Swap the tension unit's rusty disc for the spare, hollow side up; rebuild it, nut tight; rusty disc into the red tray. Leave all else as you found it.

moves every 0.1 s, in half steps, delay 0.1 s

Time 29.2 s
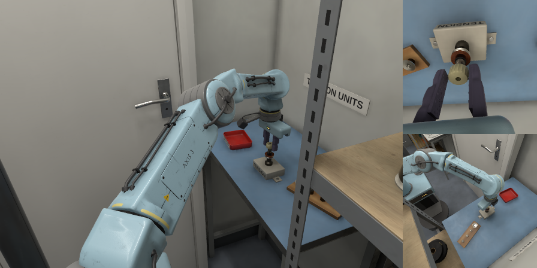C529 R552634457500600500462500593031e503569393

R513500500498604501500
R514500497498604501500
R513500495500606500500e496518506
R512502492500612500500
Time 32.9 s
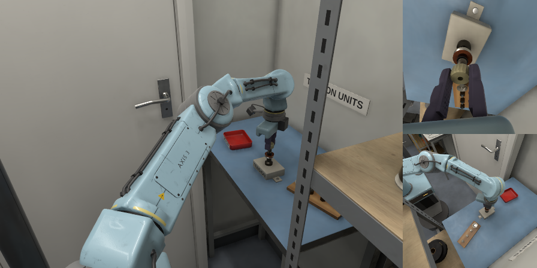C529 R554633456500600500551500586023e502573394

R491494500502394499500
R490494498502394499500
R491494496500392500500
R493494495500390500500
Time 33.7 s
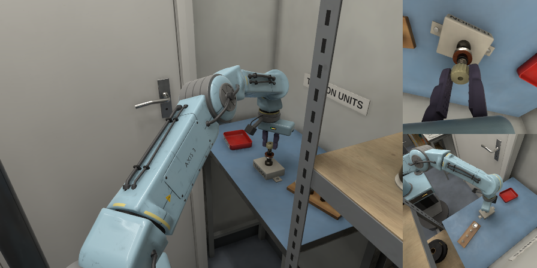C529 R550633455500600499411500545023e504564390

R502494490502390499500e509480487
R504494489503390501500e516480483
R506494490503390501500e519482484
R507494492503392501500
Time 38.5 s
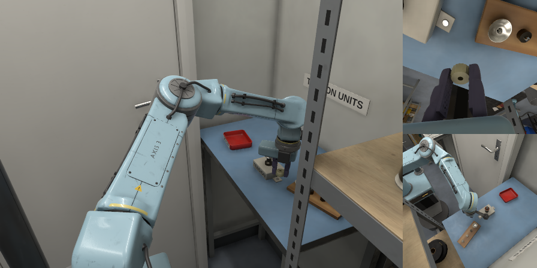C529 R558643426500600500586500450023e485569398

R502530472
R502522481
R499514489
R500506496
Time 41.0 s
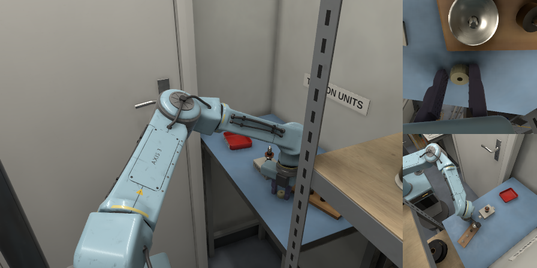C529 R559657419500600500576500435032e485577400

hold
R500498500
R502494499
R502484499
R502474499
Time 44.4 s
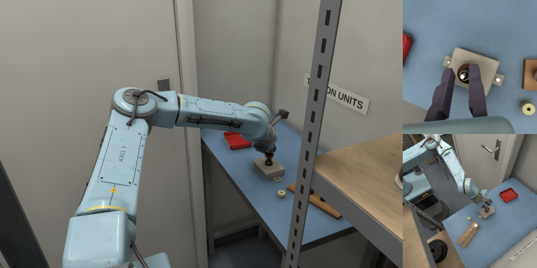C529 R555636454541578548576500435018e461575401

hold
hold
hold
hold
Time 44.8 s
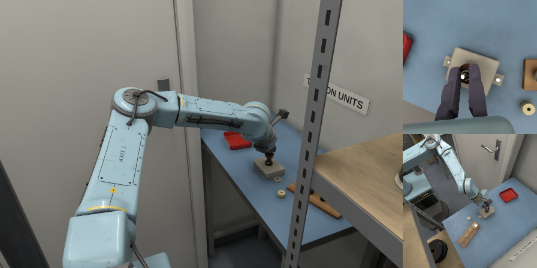C529 R555636454541578548576500435012e461575401

hold
R500484500
R500468500
R500458500e497480495
R500458500
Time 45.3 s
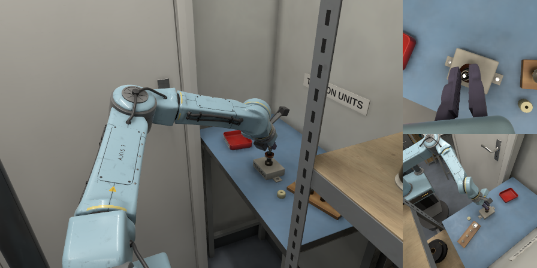C529 R555632454541578548576500435012e461573400

R503464492
R510470479500502500500
R521482462500514500500
R533496445500526500500
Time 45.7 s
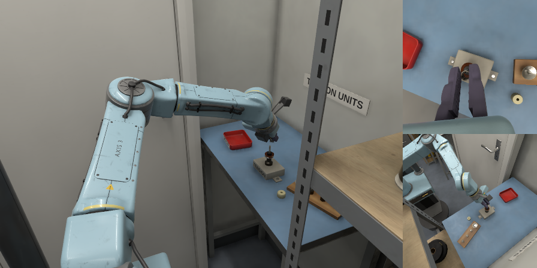C529 R556624452541578548575500434012e460568399

R540512433500532500500e498518505
R544524424500536500500
R544540422499534498500
R544554422499530498500
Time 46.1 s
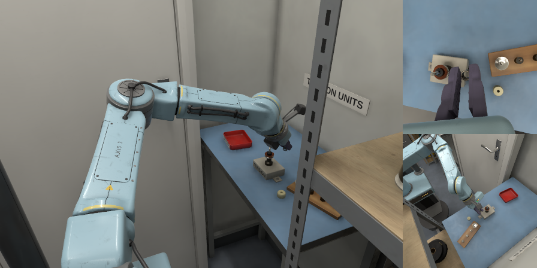C529 R564626438551578537559501419012e461570400

R541562426498526501500e522546512
R536560435500522500500e523546511
R527548451500516500500e520538508
R518532469500512500500
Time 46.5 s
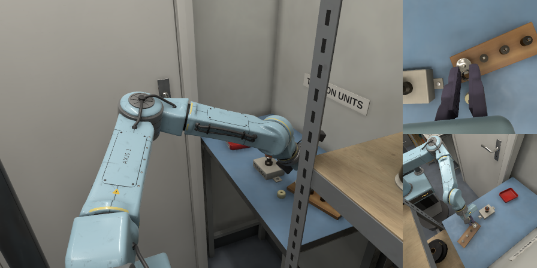C529 R573638422557578526541500409012e465579402

R506516486
hold
hold
hold
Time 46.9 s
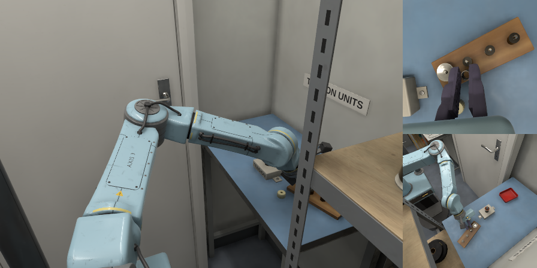C529 R575643418559578523536500407012e466583403

R509500504
R517502507
R520506508
R517508507
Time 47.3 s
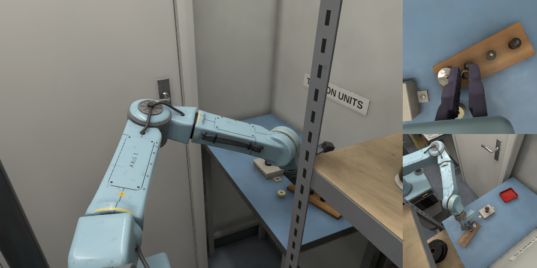C529 R578643419559578523536500407012e468583403

R509508504
R504510500
R500512500
R500514500
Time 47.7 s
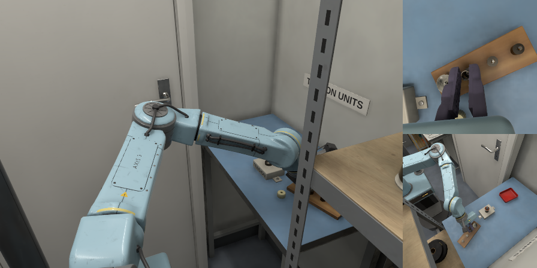C529 R580645419559578523537500407012e471584403

R501512502
R501512502
R500508500
hold
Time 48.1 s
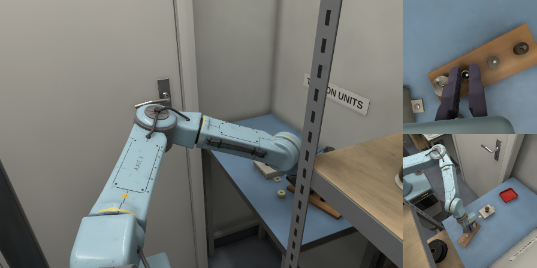C529 R580648420559578523537500407012e471586403

hold
R500500500500500500510
R500500500500500500509
hold
hold
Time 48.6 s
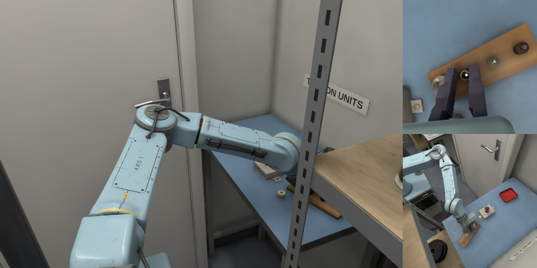C529 R580648419559578523537500407022e471587403

R499498498
R496494496
R491486496
R488476495
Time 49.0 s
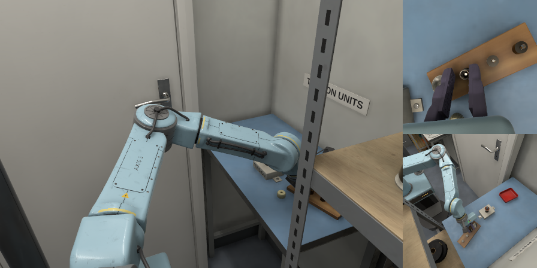C529 R579648419559578523537500407021e471586403

R481464498500498500503e479478497
R470452506500494500500
R458448528500486500500
R453448553500472500500
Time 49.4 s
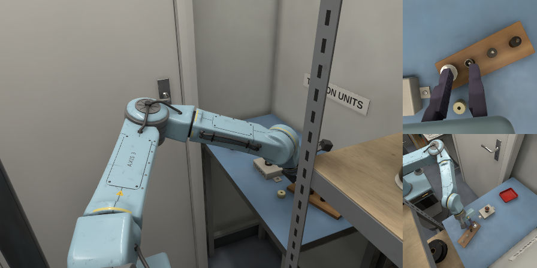C529 R575640419558578524539500408024e466581402

R445458573500464500500
R442470581500460500500e475468490
R443482582500462500500e479482493
R445490577500468500500e482490496
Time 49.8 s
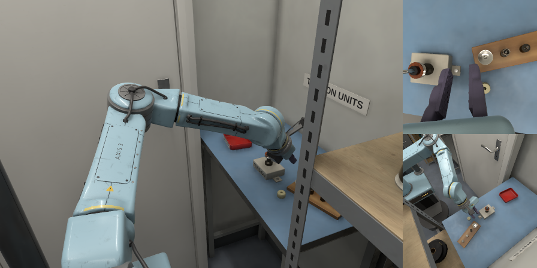C529 R563631433550578538560500420024e459571400

R454496564500474500500e486496498
R467500546500482500500e494502501
R481502525501490502500
R492502511
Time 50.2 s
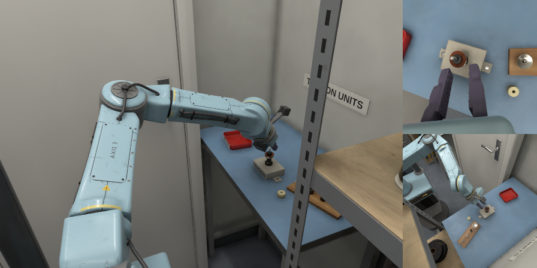C529 R553629447542578547575499433024e456570400

hold
hold
hold
R503508505
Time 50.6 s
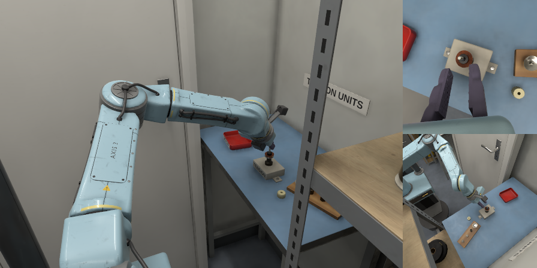C529 R552630448541578548576500435024e456570399

R505520511
R509526513
R509528513
R509522513
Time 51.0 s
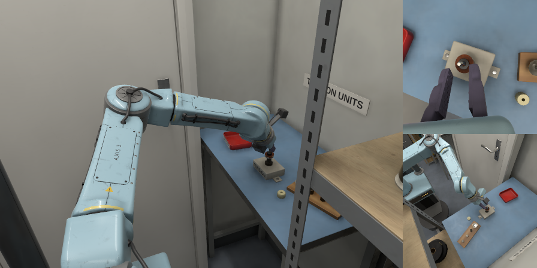C529 R554634451541578548576500435024e458573400

R507518510
R506514508
R505510509
R503506505
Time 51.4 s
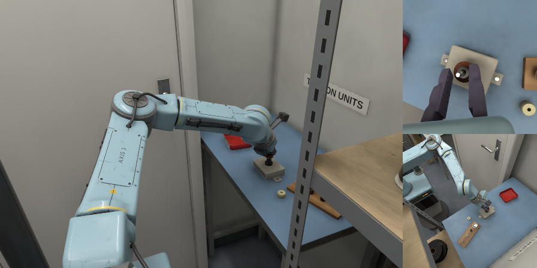C529 R555638453541578548576500435024e460577401

R501502502
R500498500
R500498500500500500476
R500498500
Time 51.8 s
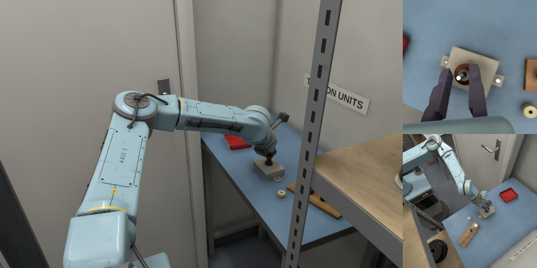C529 R555638453541578548576500435023e461577402

R500498500
hold
hold
hold
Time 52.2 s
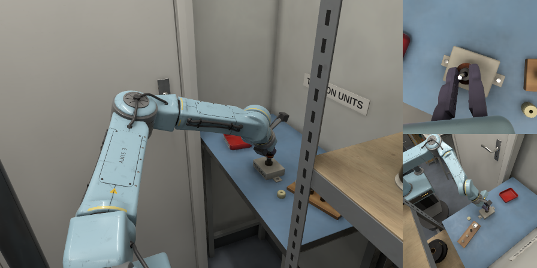C529 R555638454541578548576501435015e461577402

hold
R502498499
hold
R502496499
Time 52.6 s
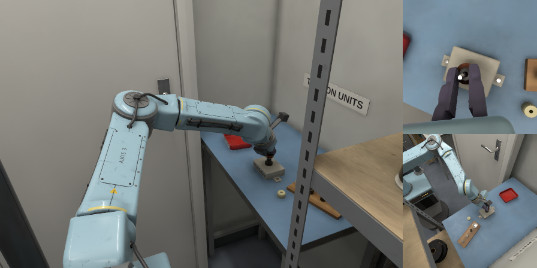C529 R555638454541578548576501435014e461577402

R500494500
R500486500
R500480500
R502474499
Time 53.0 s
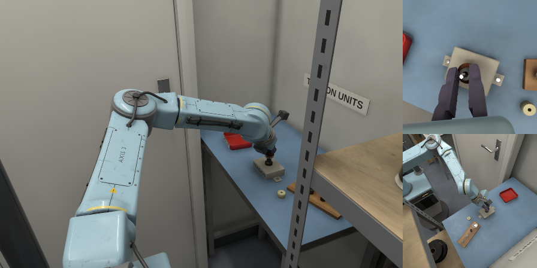C529 R555636454541578548576500435014e460576401

R500474500e496490497
R500482500
hold
hold
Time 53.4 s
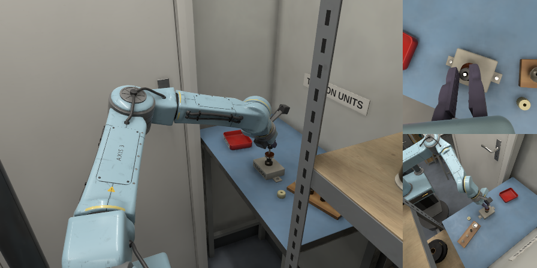C529 R555631454541578548576500435014e460573401

hold
R500482500
R502466499
R505462493
R510472484
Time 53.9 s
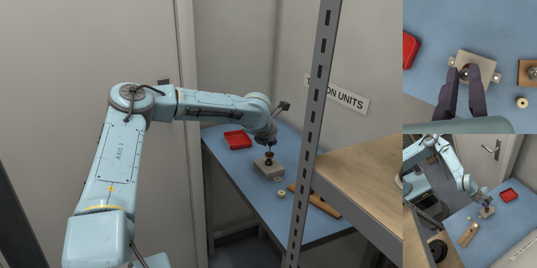C529 R555628454541578548576500435014e460571400

R519484466500510500500
R530494449500520500500e500500500
R542504432499526498500e504508503
R549512419499530498500e511510504
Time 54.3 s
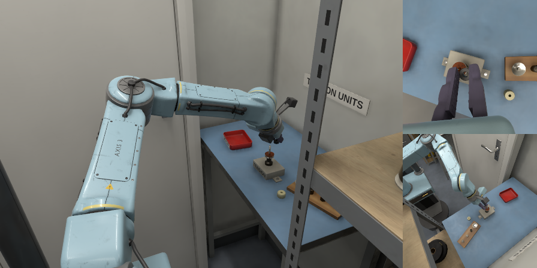C529 R559624447544578545571501430014e461568399

R549524415500530500500e516516505
R548534418498528501500e521522507
R546542423498526501500e527530509
R544550424500524500500e530536510
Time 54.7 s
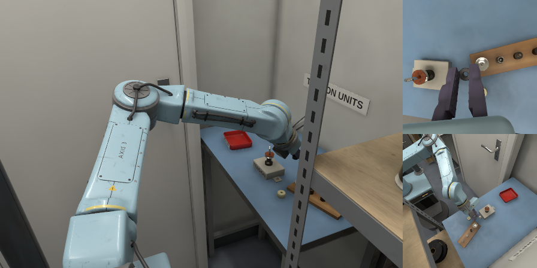C529 R570628429553578534554500416014e464571400

R539552431500520500500e527538509
R534548438500516500500
R527536455500512500500
R519524470500508500500
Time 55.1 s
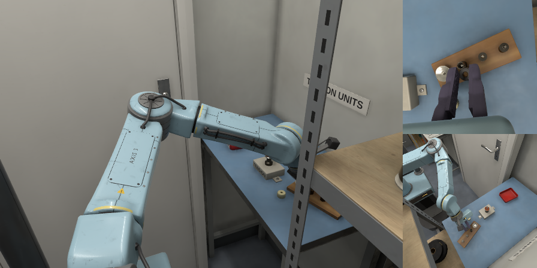C529 R579639413557578525540500408014e470579402

R508512485
hold
hold
hold
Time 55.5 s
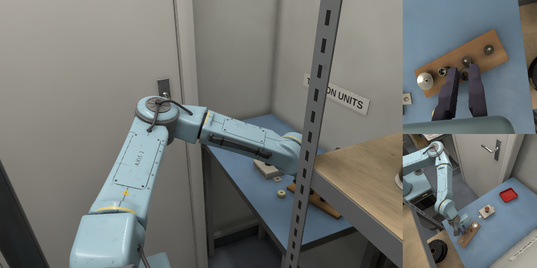C529 R581643409558578523537500407014e473581402

R509502504
R518504509
R520506508
R515508508
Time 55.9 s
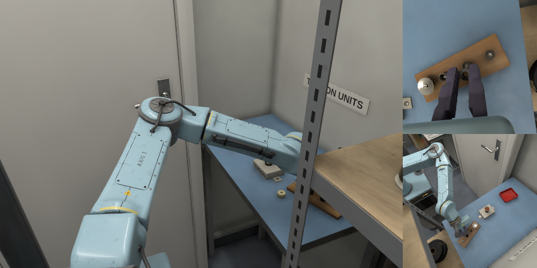C529 R584643410558578523537500407014e475582402

R509510504
R505512502
R502512499
R500514500
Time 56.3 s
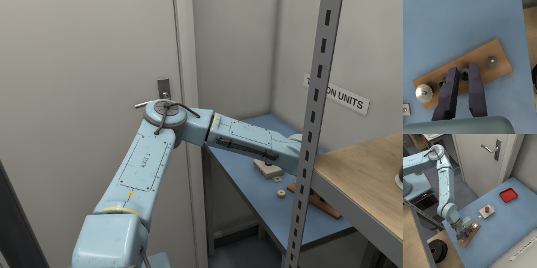C529 R586645411558578523537500407014e477583402

R500514500
R500512500
R500508500
hold
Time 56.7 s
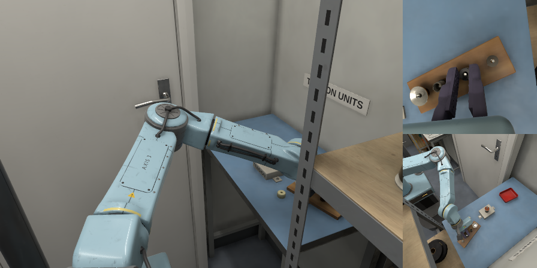C529 R586648411558578523537500407014e478585403

hold
R500500500500500500510
R500500500500500500508
hold
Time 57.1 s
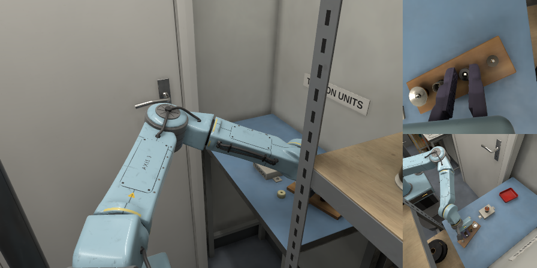C529 R586648411558578523537500407022e478586403

hold
R499498498
R498496496
R496492496e494502501
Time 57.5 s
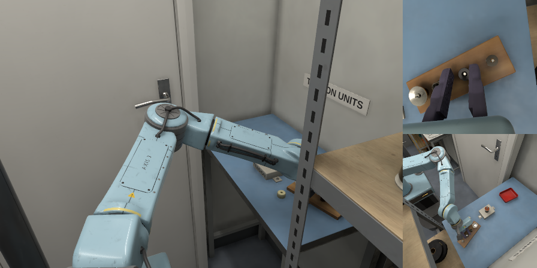C529 R586648411558578523537500407023e478586403

R491482496
R485472496500500500512
R476460501
R466454513500496500500
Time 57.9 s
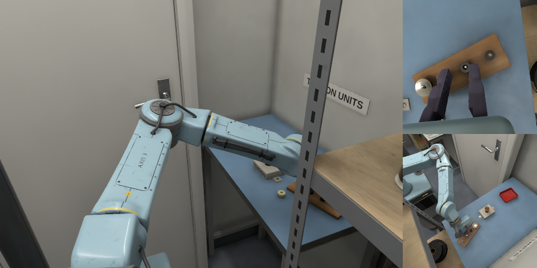C529 R583643410558578523537500407030e475583403

R456454538500484500500
R451462563500474500500e463468494
R447470576500468500500e462476495
R444476580500466500500e466480495
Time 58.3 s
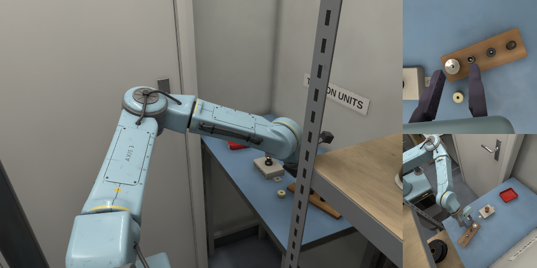C529 R573634420555578531550500413035e467575401

R443484582500468500500
R444492580500472500500
R447496576500474500500
R453500566500478500500
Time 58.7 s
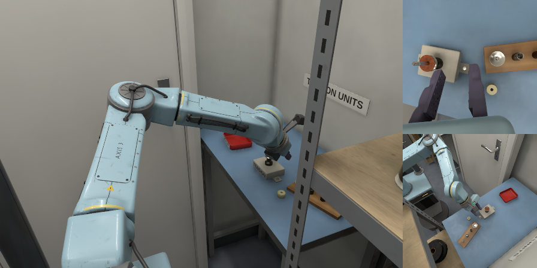C529 R561631437546578543568500427035e460571400

R463502552500484500500e485508501
R475500535500490500500
R490500516
hold
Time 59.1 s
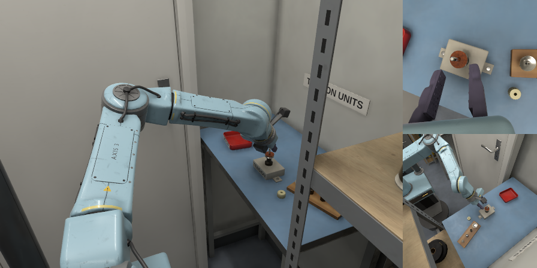C529 R554631447541578547576500435035e457572400

R500502500500498500500
hold
hold
R504508504
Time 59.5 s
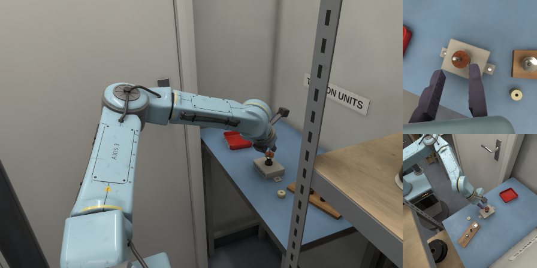C529 R554631448541578548576500435035e457572400

R507518510
R508526512
R509526513
R508524512
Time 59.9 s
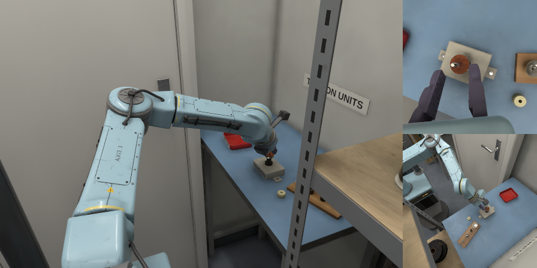C529 R555635449541578548576499435035e459574401

R505518511
R505512509
R506512508
R504508504
